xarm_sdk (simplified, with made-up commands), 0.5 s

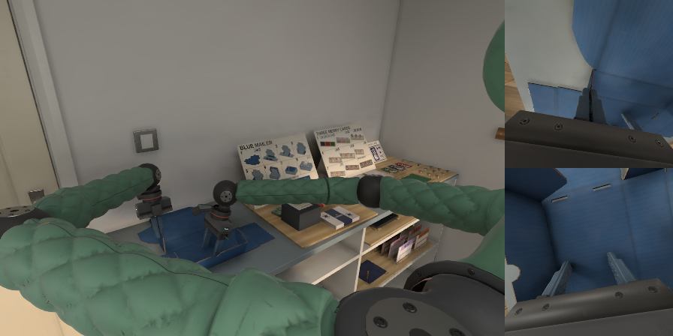R 781 219 17, -6 34 -94, 98 17 0, 67. L 887 369 62, -22 -5 -97, 17 -99 1, 2. Base. Camera 5 413 604, 85 -39 -34, -42 -91 -1
right.set_servo_cartesian([781.1, 218.9, 17.3, -180.0, -20.2, 99.9])
right.set_gripper_position(517)
left.set_servo_cartesian([887.2, 368.9, 61.8, 179.6, 13.2, 9.8])
left.set_gripper_position(17)
base.move(0.0, 0.0, 0.0)

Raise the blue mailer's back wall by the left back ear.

right.set_servo_cartesian([780.7, 219.9, 5.7, -179.9, -20.0, 100.0])
right.set_gripper_position(518)
left.set_servo_cartesian([854.5, 364.0, 73.7, 179.9, 7.4, 9.9])
left.set_gripper_position(27)
base.move(0.0, 0.1, 0.0)
